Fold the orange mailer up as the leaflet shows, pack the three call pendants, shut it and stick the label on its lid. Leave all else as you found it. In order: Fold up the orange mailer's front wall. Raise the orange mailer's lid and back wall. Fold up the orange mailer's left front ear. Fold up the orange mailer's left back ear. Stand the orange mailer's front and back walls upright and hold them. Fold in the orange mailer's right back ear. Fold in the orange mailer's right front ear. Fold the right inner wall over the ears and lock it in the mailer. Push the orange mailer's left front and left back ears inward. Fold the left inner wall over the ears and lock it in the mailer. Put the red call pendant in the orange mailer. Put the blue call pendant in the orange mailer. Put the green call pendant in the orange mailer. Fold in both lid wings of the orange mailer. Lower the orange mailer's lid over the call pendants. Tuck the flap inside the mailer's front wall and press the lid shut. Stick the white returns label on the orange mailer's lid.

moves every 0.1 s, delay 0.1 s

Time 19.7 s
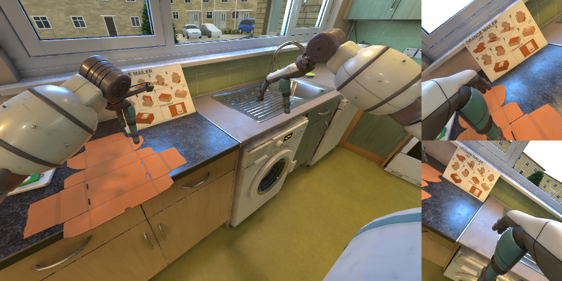C537 R565570417500600500444500583119t521486652i530630654m506630655e648562318 L423585385501600500556499417119t521514652i530370654m506370654e381571271 E466537

E514499
E541497
E575494
E602491
E612490
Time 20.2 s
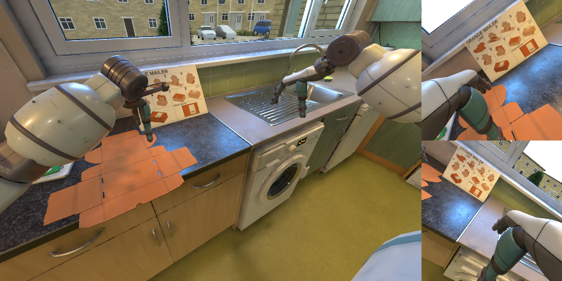C536 R604570398500600500464500593119t521486652i530630654m506630655e664562282 L459585398501600499536499407119t521514652i530370654m506370654e392571296 E479536

E601491
E570494
hold
hold
hold
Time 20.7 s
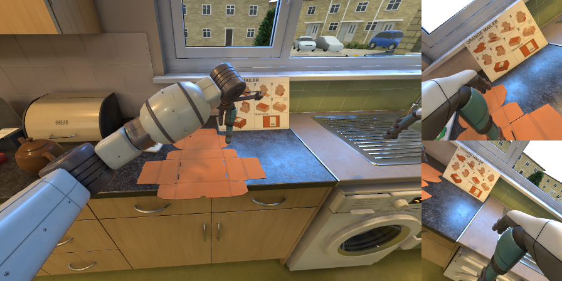C534 R655571351500600500499500600119t521486652i530630654m506630655e671563222 L519586402500600499501499400119t521514652i530370654m506370654e421572329 E499534

hold
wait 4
R499501500
R499502501
R498503501500499501500
R498503502e499504504
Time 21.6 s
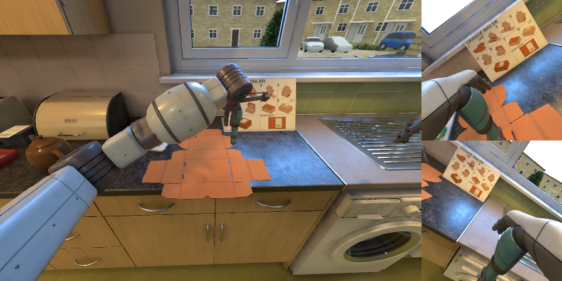C534 R655571350500600500500500600119t521486652i530630654m506630655e671563220 L521586401500600499500499400119t521514652i530370654m506370654e422572330 E500534

R496504502500498501500e499505504
R495505503500498501500e499505504
R494506503500498501500e499504503
R493506504500498502500e498507505
R492507505500497502500e498507506
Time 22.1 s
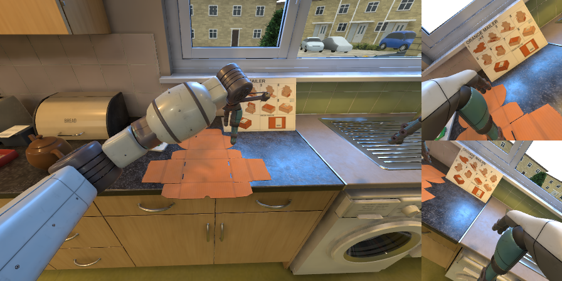C534 R653573351499600500497500600119t521486652i530630654m506630655e670565222 L521585401500600499500499400119t521514652i530370654m506370654e422572330 E500534

R491508506500496502500e498508508
R490508506500496502500e498507508
R488508507500496503500e498508508
R487508508500496503500e498507509
R486509509500495502500e497509511
